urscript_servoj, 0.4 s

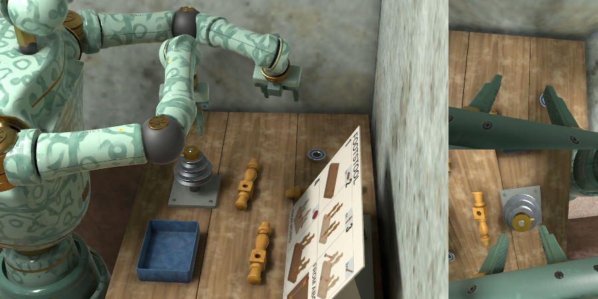R joints 102 -4 -86 91 -127 114 143, 398 102 956, 0 1 -100, -100 -9 0, 47. L joints 91 28 -76 75 113 -148 -3, 616 283 939, 9 49 -87, 98 -19 -1, 66. Torso joints 258. Base. Camera 659 -1313 1992, -10 79 -61, 100 8 -5
servoj([1.7861, -0.0784, -1.5020, 1.5914, -2.2084, 1.9982, 2.4945]) # right
rq_move(146) # right
servoj([1.5925, 0.4893, -1.3291, 1.3058, 1.9674, -2.5745, -0.0472]) # left
rq_move(102) # left
set_torso([0.258])
set_base([0.000, 0.000, 0.0000])

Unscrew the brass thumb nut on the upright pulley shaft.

servoj([1.7531, -0.0818, -1.5508, 1.5744, -2.2071, 1.9344, 2.3597]) # right
servoj([1.5909, 0.4880, -1.3273, 1.3028, 1.9639, -2.5734, -0.0505]) # left
set_base([0.000, 0.000, 0.0001])
